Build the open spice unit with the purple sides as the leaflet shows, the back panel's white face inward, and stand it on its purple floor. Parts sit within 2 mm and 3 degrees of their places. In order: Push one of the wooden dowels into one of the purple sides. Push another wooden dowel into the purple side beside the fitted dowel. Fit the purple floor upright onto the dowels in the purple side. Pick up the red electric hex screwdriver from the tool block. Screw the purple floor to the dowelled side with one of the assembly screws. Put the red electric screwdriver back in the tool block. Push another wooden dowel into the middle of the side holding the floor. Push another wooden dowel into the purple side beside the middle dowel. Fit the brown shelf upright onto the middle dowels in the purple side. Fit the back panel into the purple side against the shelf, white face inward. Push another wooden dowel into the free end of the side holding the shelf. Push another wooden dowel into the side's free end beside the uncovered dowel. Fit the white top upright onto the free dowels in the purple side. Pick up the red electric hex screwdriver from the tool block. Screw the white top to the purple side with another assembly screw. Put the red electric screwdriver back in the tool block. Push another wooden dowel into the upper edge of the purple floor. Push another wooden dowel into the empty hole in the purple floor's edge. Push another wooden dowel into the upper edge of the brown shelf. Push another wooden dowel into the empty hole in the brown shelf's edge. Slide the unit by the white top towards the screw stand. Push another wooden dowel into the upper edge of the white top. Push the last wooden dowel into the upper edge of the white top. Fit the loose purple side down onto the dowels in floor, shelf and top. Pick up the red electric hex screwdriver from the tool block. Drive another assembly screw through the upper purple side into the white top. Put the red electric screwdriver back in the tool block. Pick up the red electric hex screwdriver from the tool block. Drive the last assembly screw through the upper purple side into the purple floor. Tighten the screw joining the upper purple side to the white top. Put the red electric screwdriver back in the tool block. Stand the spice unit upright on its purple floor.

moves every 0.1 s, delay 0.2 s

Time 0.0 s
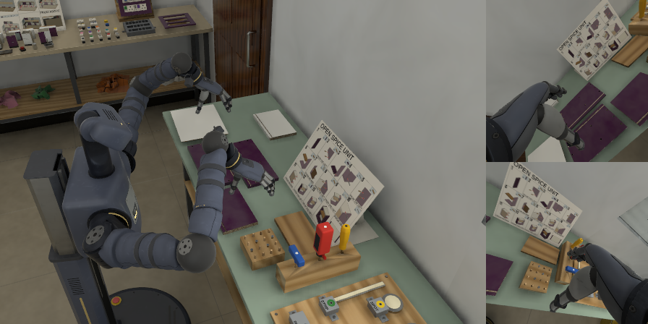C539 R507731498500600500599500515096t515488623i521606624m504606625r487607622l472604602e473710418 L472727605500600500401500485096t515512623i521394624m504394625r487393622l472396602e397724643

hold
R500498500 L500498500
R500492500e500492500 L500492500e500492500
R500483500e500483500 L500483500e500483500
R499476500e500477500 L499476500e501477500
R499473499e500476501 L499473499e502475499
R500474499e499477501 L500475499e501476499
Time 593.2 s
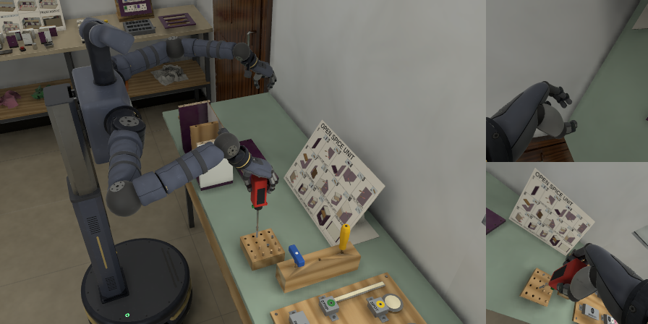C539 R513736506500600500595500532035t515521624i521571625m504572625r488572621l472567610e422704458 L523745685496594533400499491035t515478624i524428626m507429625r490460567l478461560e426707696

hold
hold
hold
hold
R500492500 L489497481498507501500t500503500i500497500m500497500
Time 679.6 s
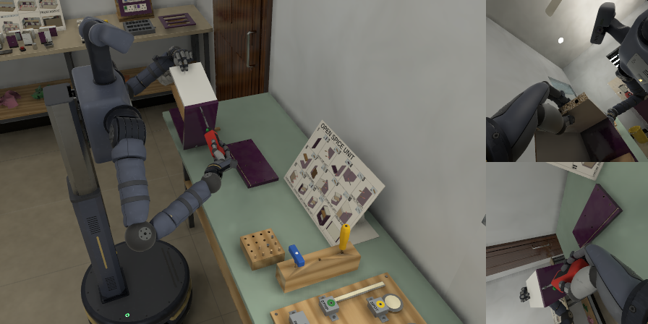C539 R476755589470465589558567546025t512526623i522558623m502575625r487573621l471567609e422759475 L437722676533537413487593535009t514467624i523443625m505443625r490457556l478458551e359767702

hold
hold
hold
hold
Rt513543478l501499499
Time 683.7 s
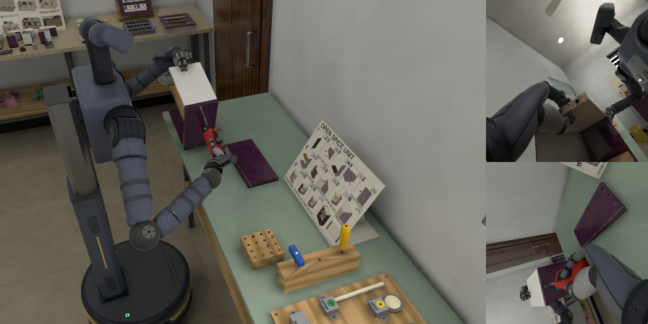C539 R476752591469466589558567546017t500528621i520543617m503578626r489581621l469565609e426757474 L436722676533538413487593535009t515468624i523444625m506444624r490457556l478458551e359767702

Rr499493500
hold
hold
hold
hold
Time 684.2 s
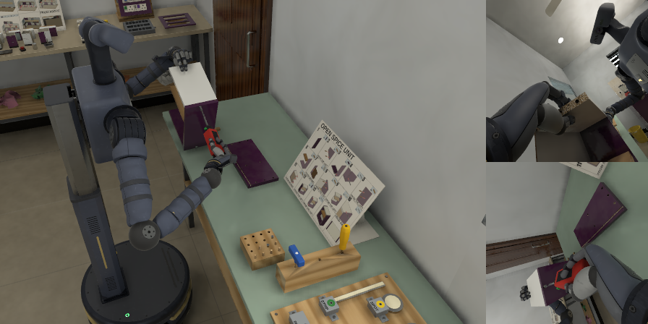C539 R476752591469466589558567546017t500528621i520542617m503578626r489582621l469565609e426757474 L436722676533537413487593535009t515468624i523444625m506444624r490457556l478458551e359767702

hold
hold
hold
hold
hold
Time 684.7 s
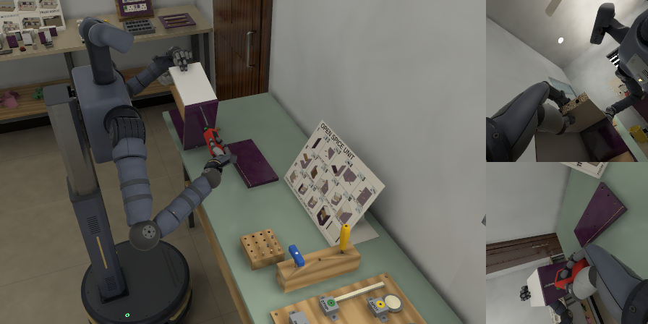C539 R476752591469466589558567546017t500528621i520542617m503578626r489582621l469565609e426757474 L436722676533538413487593535009t515468624i523444625m506444624r490457556l478458551e359767702

hold
hold
hold
hold
hold
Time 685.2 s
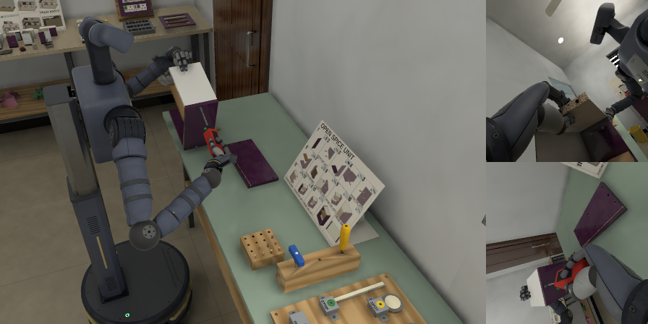C539 R476752591469466589558567546017t499528621i520542617m503578626r489582621l469565609e426757474 L436722676533537413487593535009t515468624i523444625m506444624r490457556l478458551e359767702

hold
hold
hold
hold
hold
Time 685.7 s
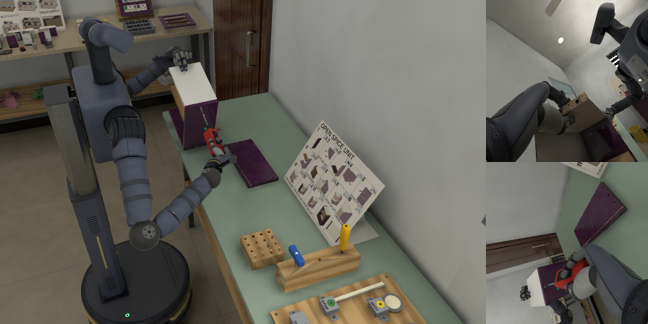C539 R475752591469466589558567546017t499528621i520542617m504578626r489582621l469565609e426757474 L436722676533538413487593535009t515468624i523444625m506444624r490457556l478458551e359767702

R493495508
hold
R493495509
hold
R492495509
hold
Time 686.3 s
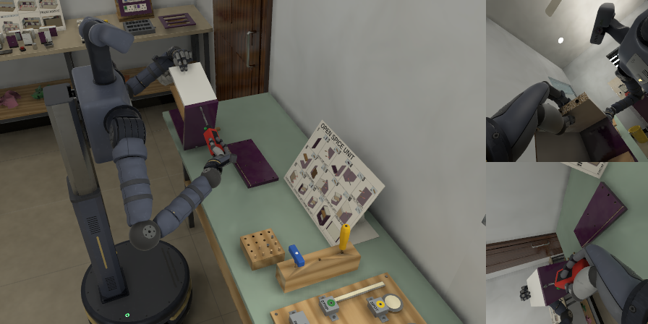C539 R475752592469466589558567546017t499528621i520542617m504578626r489582621l469565609e426757474 L436722676533537413487593535009t515468624i523444625m506444624r490457556l478458551e359767702

R492494508 L502504490
R492494509
hold
hold
R491494509502498504500
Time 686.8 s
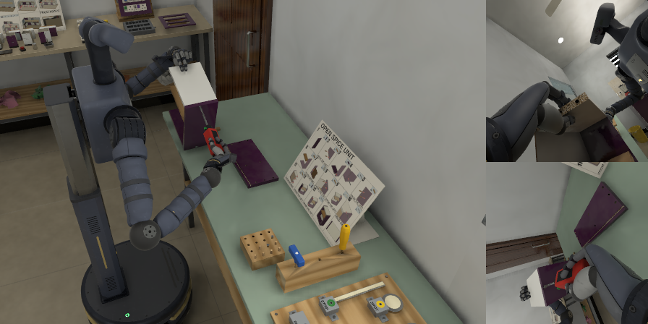C539 R475752592469466589558567546016t499528621i520542617m504578626r489582621l469565609e427757474 L436722676533538413487593535009t515468624i523444625m506444624r490457556l478458551e359767702

R491494509
R492494510 L503505490
R491494510 L502505489500502500500
R491493510 L502505489
hold
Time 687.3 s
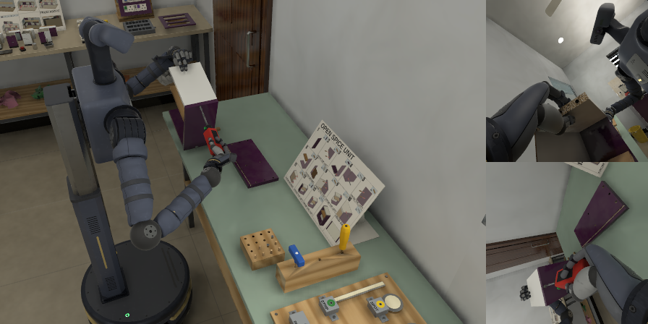C539 R475752592469466589558567546016t498529621i520542617m504578626r489583621l469565609e427757474 L436722677533537413487593535009t515468624i523444625m506444624r490457556l478458551e359767702

R491494510
R490494510r499493499l504496499
R490494510
R490494511
L503505488
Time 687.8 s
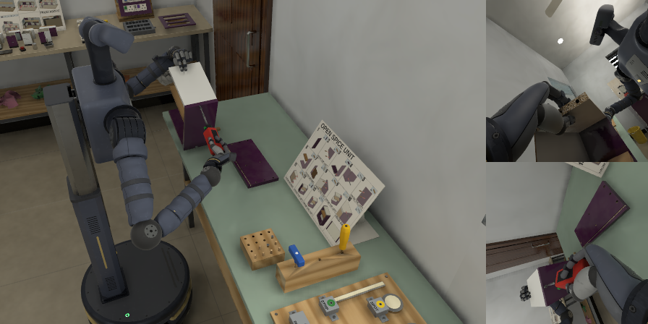C539 R475751593469467589558567546016t497529621i520542617m504578626r489583621l469566609e427757474 L436722676532537413487593535009t515468624i523444625m506444624r490457556l478458551e359767702

R490493510
R490493511
R490493511
hold
R490493511 L503506488
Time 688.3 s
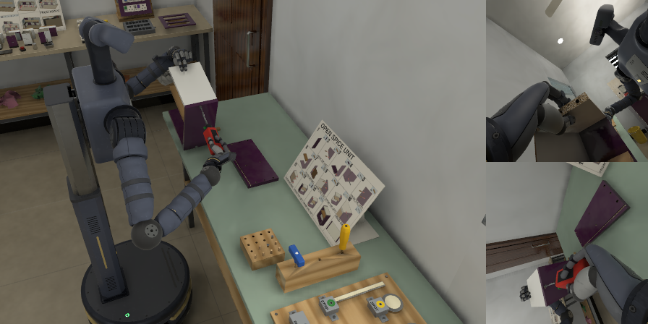C539 R475751593469467589559567546015t496529620i520541617m504579626r490584621l468567609e428756474 L436722677532537413487593535009t515468624i523444625m506445623r490457556l478458551e359767702

R490493511r498493500l504496500
R489494511
hold
hold
hold
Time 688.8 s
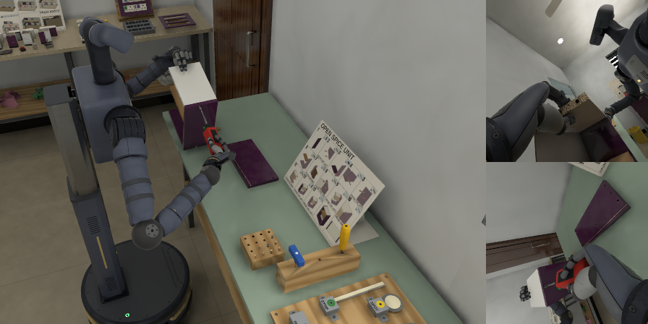C539 R475751593469467589559567545015t495530620i520541617m504579626r490585621l468568610e428756474 L436722676532537413487593535009t515468624i523444625m506445623r490457556l478458551e359767702

hold
hold
hold
hold
hold
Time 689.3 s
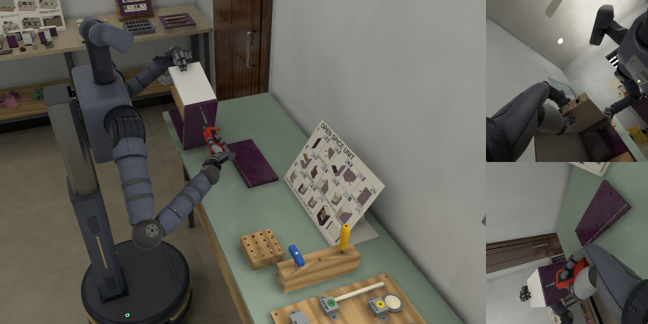C539 R475751594469467589559567545015t494530620i520541616m505579626r490585621l468568610e428756474 L436722676532537413488593535009t515468624i523444625m506445623r490457556l478458551e359767702

hold
hold
hold
hold
hold
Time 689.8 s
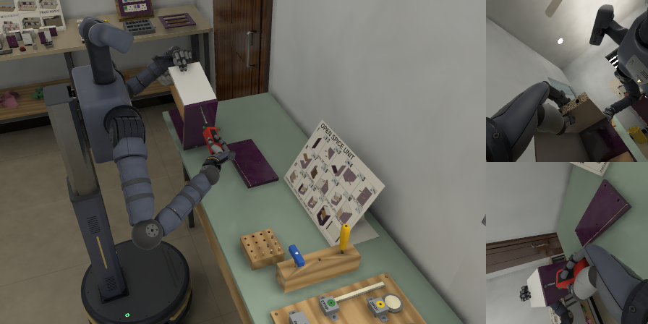C539 R474751594469467589559567545015t494530620i520541616m505579626r490585621l468568610e428756474 L436722676532537413488593535009t515468624i523444625m506445623r490457556l478458551e359767702

hold
hold
hold
hold
hold
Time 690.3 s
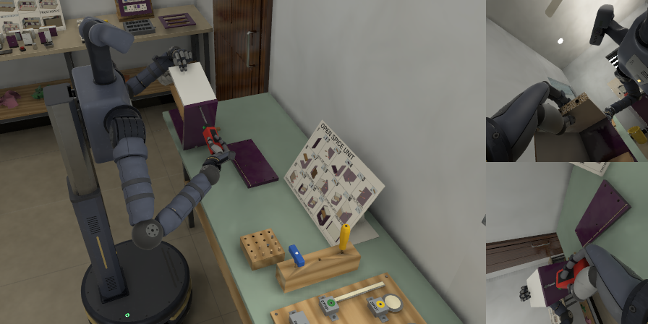C539 R474751594469467589559567545015t494530619i520541616m505579626r490585621l468568610e428756474 L436722676532537413487593535009t515468624i523444625m506444623r490457556l478458551e359767702

hold
hold
hold
R490493511
hold
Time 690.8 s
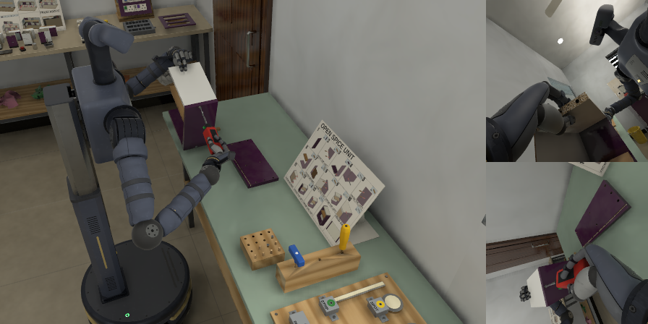C539 R474751594469467589559567545015t494530619i520541616m505579626r490585621l468568610e428756474 L436722676532537413488593535009t515468624i523444625m506444623r490457556l478458551e359767702

R490494511503497506500 L504506488501501501500
R490494511
R489492511
L503507487
hold
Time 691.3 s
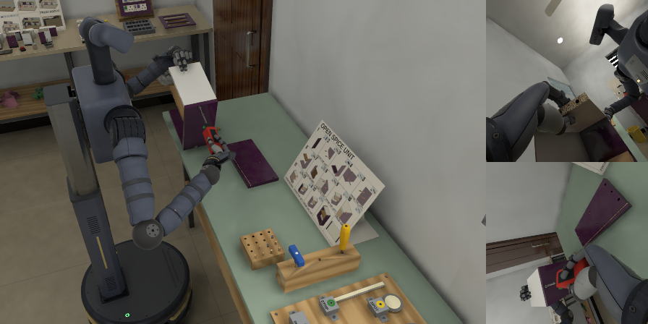C539 R474751594469466589558567546014t493530619i520541616m505579626r490586621l468568610e428756474 L436722676532538413487593536009t515468624i523444625m506445623r490457556l478458551e359767702

R489493512
R489492512
hold
R489493512
hold
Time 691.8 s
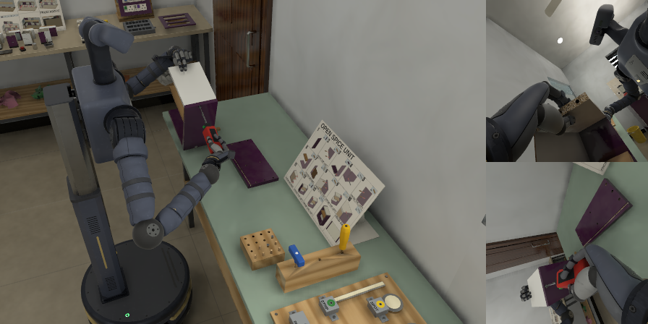C539 R474750594469467589558567546014t493530619i520540616m505578626r490586621l468569610e429756474 L436722676532538413487593536009t515468624i523444624m506445623r490457556l478458551e359767702

R489492512
R488493512 L504507486
Rt527545479r498492500l505494499 L504508486
R489492512
R488492512
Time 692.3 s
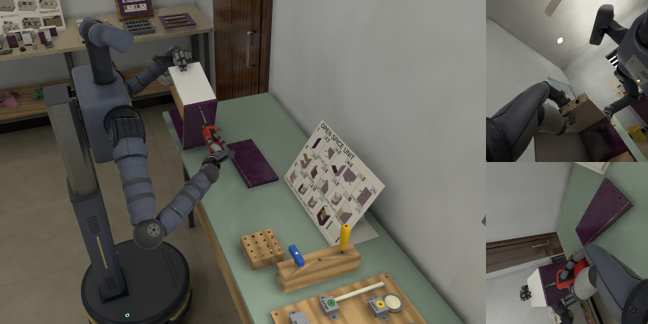C539 R474750595469467589559567546014t492530619i520540616m505578626r490586621l468569610e429755474 L436722676532538413487593536009t515469624i523445624m506445623r490457556l478458551e359767702

hold
R488492513
hold
hold
hold
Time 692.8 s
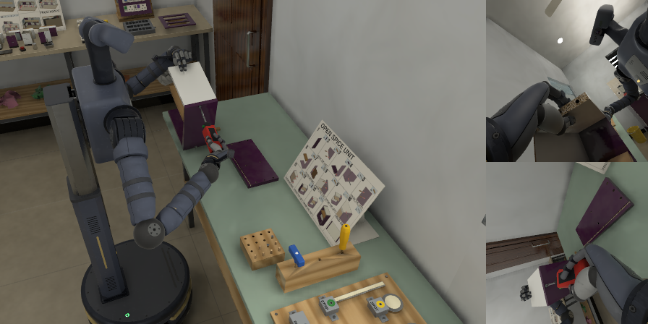C539 R473750595469467589559567545014t491530619i520540616m505578625r490586621l468569610e430755474 L436722676532538413487593535009t515469624i523445624m506445623r490457556l478458551e359767702

hold
R490493511
hold
hold
hold
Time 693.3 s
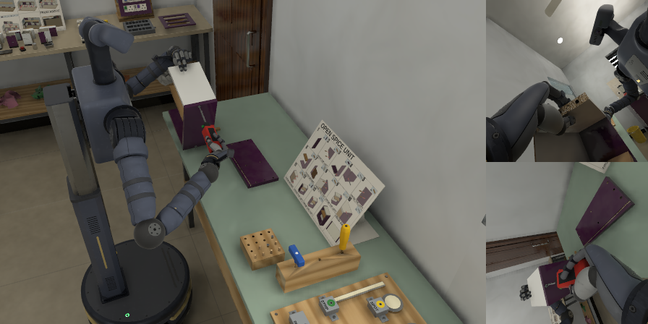C539 R473750596468467589559567546013t490530618i520539616m505578625r490587621l468570610e430755474 L436722676532538413487593536009t515469624i523445624m506445623r490457556l478458551e359767702

hold
hold
hold
hold
hold
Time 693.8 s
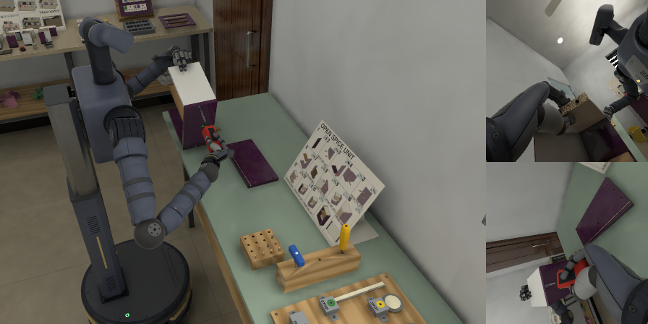C539 R473750595468467589559567546013t490530618i520539616m505578625r490587621l468570610e430755474 L436722676532538413487593536009t515469624i523445624m506445623r490457556l478458551e359767702

hold
hold
R489493512
R489493512504497506500 L505509487
R489493512 L505509486
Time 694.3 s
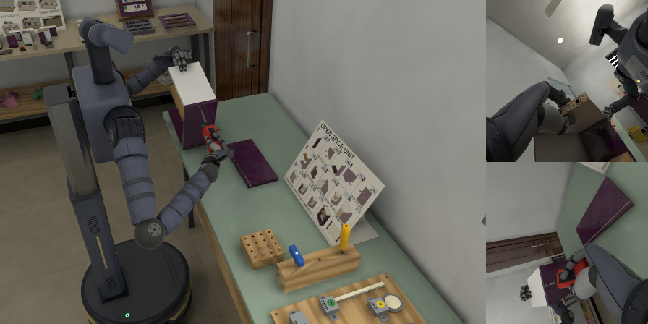C539 R473750595469467589559567545013t490530618i520539616m506578625r490587621l468570610e430755474 L436722676532538413487593536009t515469624i523445624m506445623r490457556l478458551e359767702

R489492512
R489492512503497507500
R488492512 L505509485
R488491512r497492500l505494499
R488491512 L505510484
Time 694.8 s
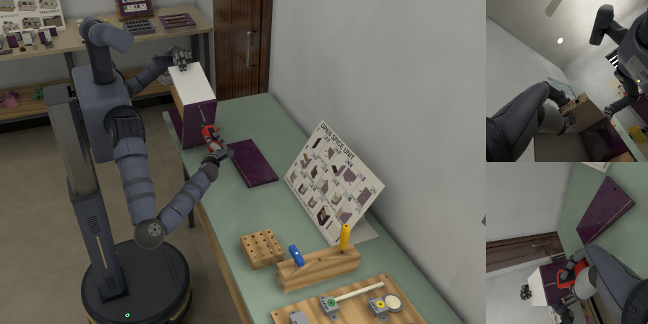C539 R473750596468467589559567546013t490530618i520539616m506578625r490587621l468570610e430755474 L436722676532538413487593535009t515469624i523445624m506445623r490457556l478458551e359767702

hold
Rl505495499
hold
hold
hold
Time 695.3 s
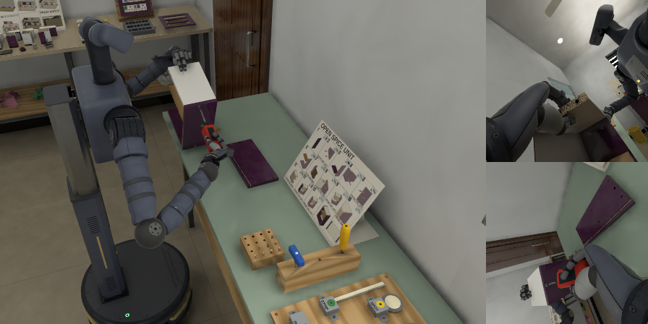C539 R473750596468467589558567546013t489530618i520539616m506577625r491587621l468571610e431755474 L436722676532538413487593535009t515469624i523445624m506445622r490457556l478458551e359767702

Rt530545480m499473494r497492501l505496500
hold
hold
hold
R492493510504498506500l505496499 L504508487
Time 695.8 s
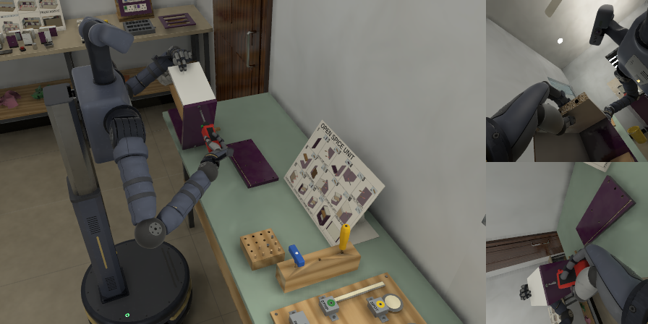C539 R472749596468467589559567546013t486530617i520539616m506576625r491587620l468572609e431755474 L436722676532538413487593535009t515469624i523445624m506445622r490457556l478458551e359767702

R493494508503498505500 L503506490
R495496506502499504500 L503505493500501500500
R496497504501499504500 L502503495
R498498502501499504500 L501501497500500500500
R500499501500500503500 L500500499
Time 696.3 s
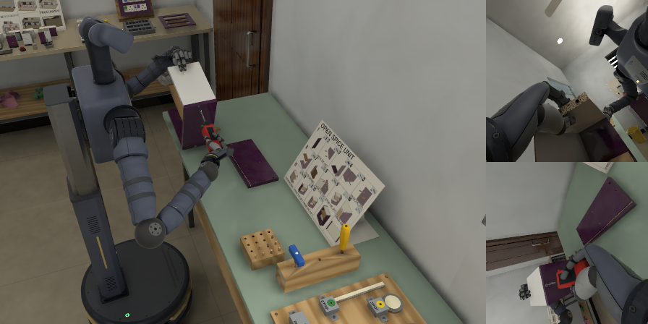C539 R473749596467468589560566546013t487530618i520540616m507576625r491587621l469572609e431755474 L435722676532538413488593535009t515469624i523445624m506445623r490457556l478458551e359767702

R499500501 L500500500e503504496
Le503504496
hold
R499500500
hold
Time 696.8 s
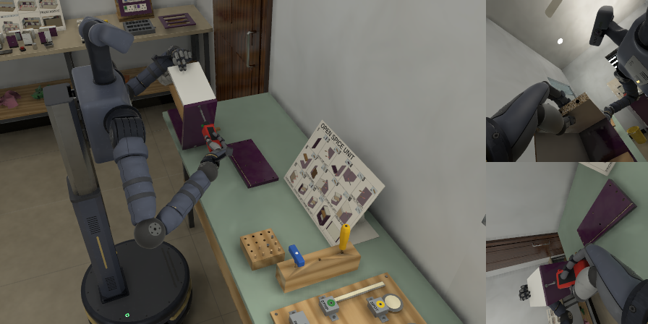C539 R473749596468468589561565545013t488530618i520540616m507576626r491587621l469572609e430755474 L435722677532537413487593535009t515469624i523445624m506445623r490457556l478458551e360768701

R499500500t529543482i500501501m498475493r497493500l504497500
R501502495t529540485i500503502m498476494r497494500
R504504489t528537487i500504502m498477494
R507508482t527536489i500504502r497495500
R511511476t527534489m498477494r497495500l504498500
R515513471t527534489i500504501m498477494r497495500l504497500 L500500505500499500500
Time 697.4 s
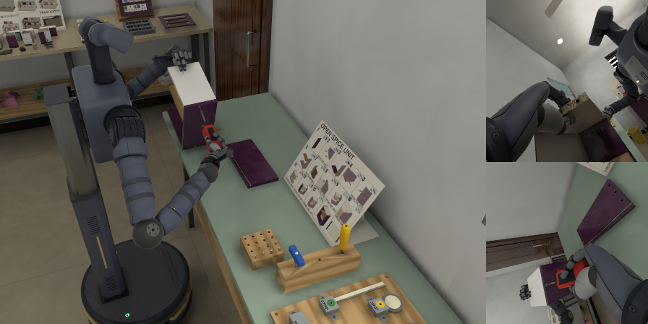C539 R473749595468468589561565546014t488529618i520541617m507577626r491587621l469572609e428756474 L435722676531537413488593535009t515469624i523444625m506445624r490457556l478458551e360768701

R512509475t514532488i500499499m499473492r500496500l503499500
R506504485500499501500t507529489i500497498m500471491l503499500 Lt507451469m498521487
Rt504527489m501470491r501496500
R500500500t503527489l503499500
Rt502527489r501496500
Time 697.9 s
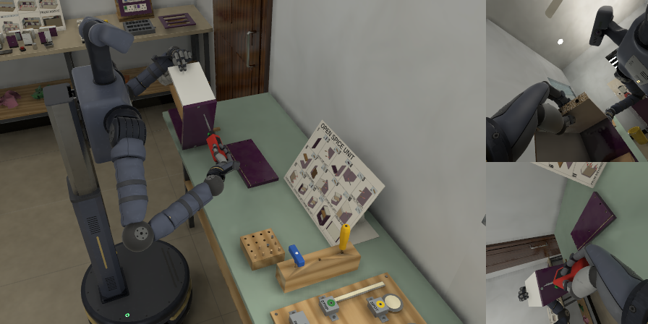C539 R478754583468468589558567545018t506532622i521548620m503582628r488585622l470568609e421757473 L435722676532537413488593535009t515468624i523444625m506444624r490457556l478458551e360768701

Rt501527489i500498499
hold
R501499497t502526489i499500500r501496500l504499500
R506496483498499498500 L500499501
R512494468495498495500 L499500501500500500500
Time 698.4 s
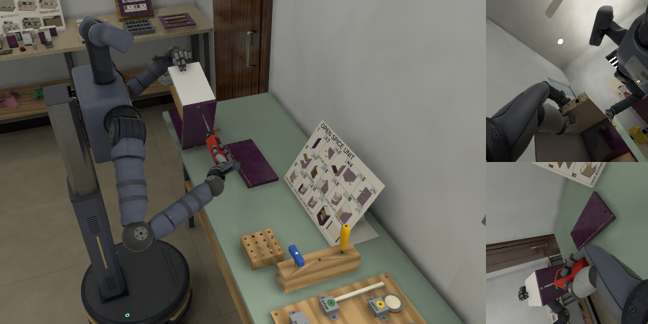C539 R478754583468468589558567546017t501531621i521546619m504582628r488585622l469568610e421757473 L435722676532537413488593535009t515468624i523444625m507444624r490457556l478458551e360768701

R515492460494497494500
R515492459494497495500 L500499499
R514492459494498494500e498485491 L502498496502501500500
R514492460494498494500t505526491r502496500l506497499 L503498492503500501500
R515492460493497494500 L504498490503500502500
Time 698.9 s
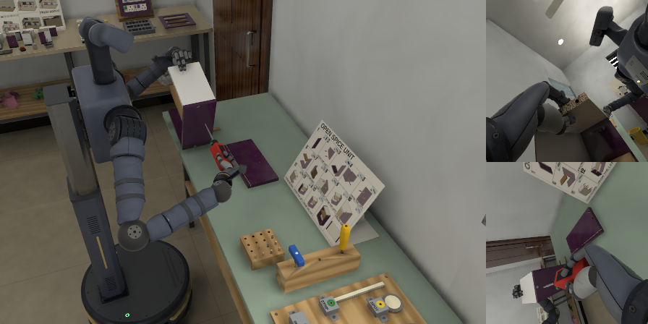C539 R484752567463478590562567542018t499531621i520546619m504581628r489585622l469570610e419752469 L435722677532537413488593535009t515468624i523444625m507444624r490457556l478458551e360768701

R515491460493497493500i501501501m502472491l506498499 L505497487504500502500
R514490462491496492500 L512495472509500504500
R513489464490496490500r500497499l505499500 L518494457514500506500e514484515
R513488466489496489500i500502501m500473492r500497499l504500500 L521495449517500507500e520479517
R513487468488495489500 L522499447517499507500e527478515
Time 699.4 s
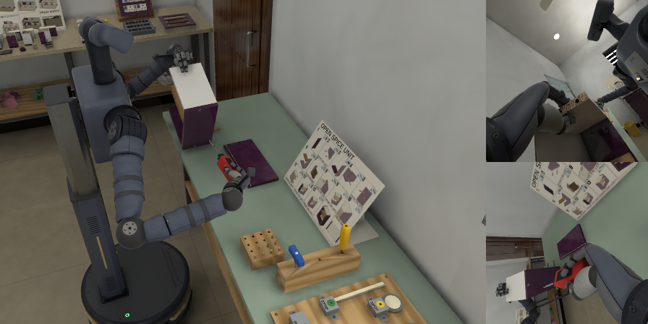C539 R491748547456496590568564536017t499531621i520546619m506581628r491586622l470570609e420745466 L438721669530545416485589542009t515468624i523444625m507444624r490457556l478458551e362766703

R512486472487495489500 L522503447517499507500e533479511
R510486476487495488500 L521506449517500507500e539480508
R509487478487495488500 L520510450516500506500e544480502
R508487479487495489500 L520513451516499506500
R508487479487495489500 L520516451517499507500
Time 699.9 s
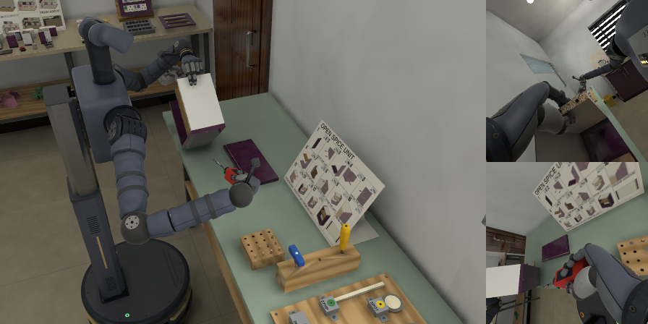C539 R497744531451522585577557529017t498531621i520546619m507581628r491587621l470572610e426737463 L449720644524569432475572565009t515468624i523443625m507444624r490457556l478458551e379754710

R507487480488495488500t505526491m499474492l504499499 L520519452517500507500
R507487480488495488500 L519523454517500507500
R507488481488496489500 L518526456517499506500
R504491489492497493500 L518529458517499506500
L517530459516499506500
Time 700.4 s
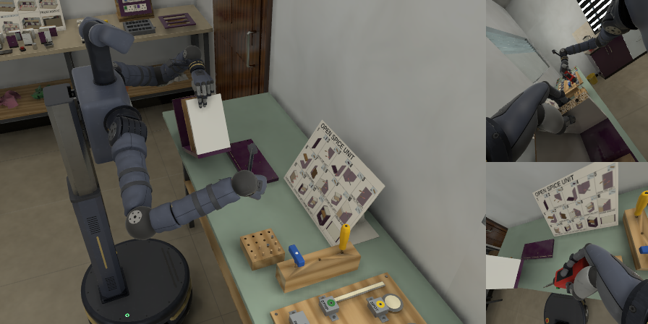C539 R502738517453554570587543525017t498531621i520546619m507581628r491587621l470573609e430731463 L461730616512590458468543584009t516468624i523443625m507444624r490457556l478458551e406744704

L516531460516499506500
L515532462516500506500
L513529468514500505500
L510524475511500504500
L506516483508499503500
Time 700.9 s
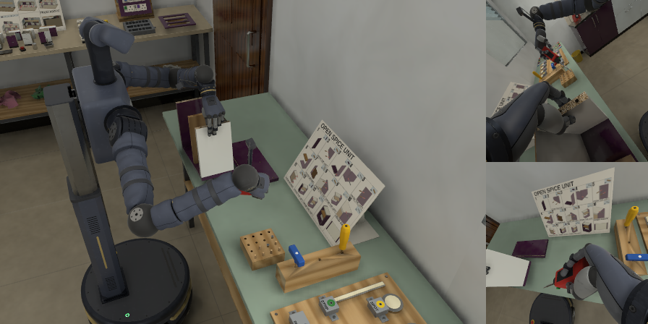C539 R504736514455562564589540524017t497531621i520546619m507581628r491587621l470573609e432729463 L469747597501599484464515592009t515468624i523444625m507444624r490457556l478458551e427738686

L503511489505499501500t506459479i497519491m498517491
L500504494503500500500t501485496i499507498m499506498
Lt500501500i499499500m500499500
Lt499501499i498497500m500497500
Lt500501499i499496500m500496500
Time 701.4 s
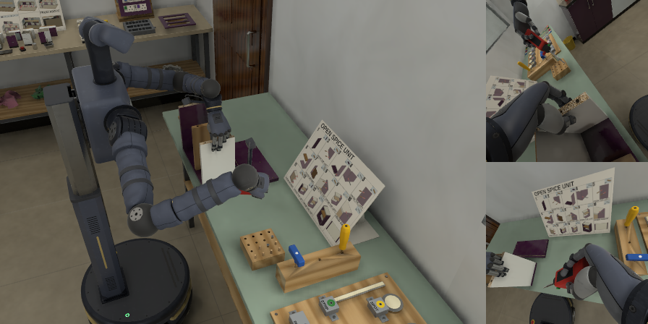C539 R503736514455562564589540524017t497531621i520546619m507581628r491587621l470573609e431729463 L474757587495600501463498593010t516469625i526444625m507444624r490457556l478458551e434736676

L499502500t500502499i499495500m500495500
Lt500508500i500488501m500488501r500502504l500502504
Lt500509500i500488500m500488501r500501504l500501503
Lt500506500r500502507l501502506
Lt500501500r500500504l501500503
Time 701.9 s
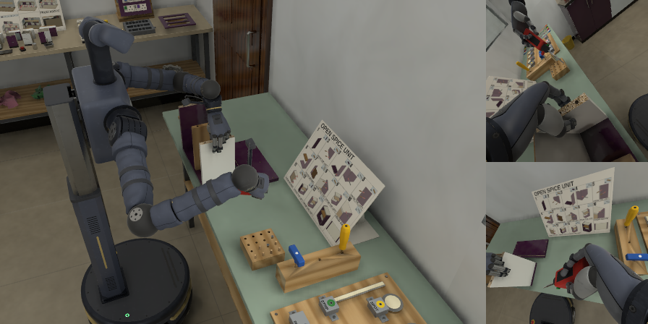C539 R503736514455562564589540524017t497531621i520546619m507581628r491587621l470573609e431729463 L473758587495600501463497593023t515475624i523437625m507437624r490457557l478459551e434736675

L500498501t500498500r500500504l500500503
L500490501m499499500r500500502l500500502
L500480500r500500502
Ri500501500r500497500l503498500 L501476499
L501475500r500500501l501500501
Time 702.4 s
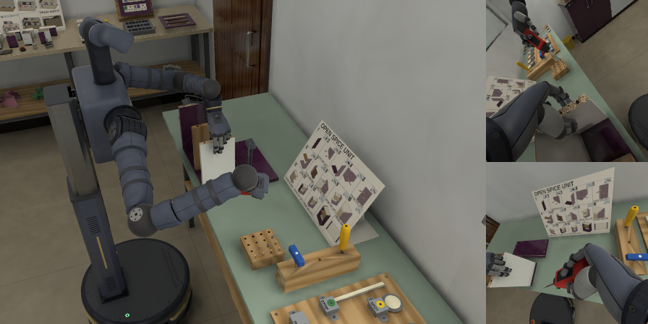C539 R503736514455562564589540524017t497531621i520546619m507581628r491587621l470573609e431729463 L473758587495600501463497593036t515480624i523428625m507428625r490459563l478460557e434735675

L501476500r500501501
L501477500
L500486500r500501501l500501501
hold
hold
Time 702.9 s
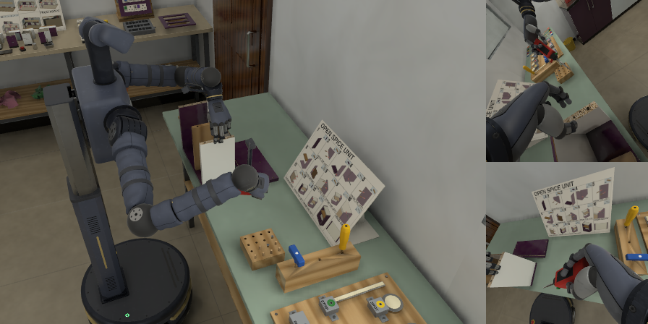C539 R503736514455562564589540524017t497531620i520546619m507581628r491587621l470573609e431729463 L474744587495600501463497593036t515479624i523428625m506428625r490460566l479460559e437728674

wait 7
L499499501
R499499501
hold
hold
hold
hold
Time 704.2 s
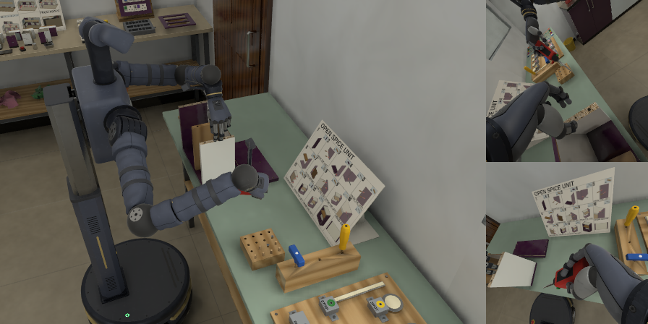C539 R503736514455562564589540524017t497531620i520546619m507581628r491587621l470573609e431729463 L474743587495600501463497593036t515479624i523428625m506428625r490460566l478461560e437727673

R502499500499501500500
R504500500498502499500
R507502500496503499500e504502502
R509503500495505499500i500501500m498473491l504498500e508505504
R513503499494507499500e508506504
R515502497493508499500e510506505
R517501496492510499500e513504506
